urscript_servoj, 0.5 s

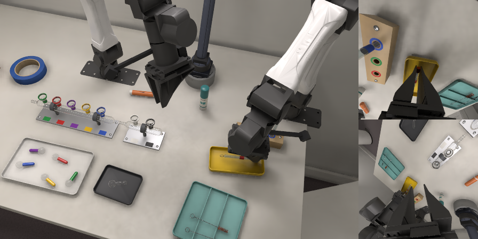R joints 61 -6 100 63 94 -80, 269 -44 183, 25 29 -92, -59 -71 -39, 26. L joints 25 -5 132 50 84 -54, 267 223 23, 2 -12 -99, 98 18 -1, 9. Camera 715 130 776, -56 -16 -81, -27 96 0
servoj([1.0583, -0.1036, 1.7505, 1.1056, 1.6457, -1.3969]) # right
rq_move(165) # right
servoj([0.4397, -0.0905, 2.2962, 0.8695, 1.4690, -0.9499]) # left
rq_move(226) # left

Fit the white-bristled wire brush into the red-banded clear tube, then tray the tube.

servoj([0.4360, -0.0905, 2.3234, 0.8173, 1.4659, -0.9539]) # left
rq_move(233) # left
